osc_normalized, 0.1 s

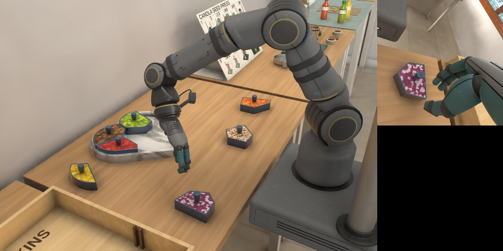R 352 208 912, 1 0 -100, -76 65 -1, 28, tips 12 19 104, 20 60 106, 6 59 105. Base. Camera -76 826 1467, 47 -72 -51, -85 -53 -2

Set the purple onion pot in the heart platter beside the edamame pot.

[-0.020, 0.011, -0.001, -0.001, -0.001, 0.021, 0.31, 0.000, 0.000, 0.000, 0.000, 0.000, 0.000, 0.000, 0.000, 0.000, 0.000, 0.000, 0.000]
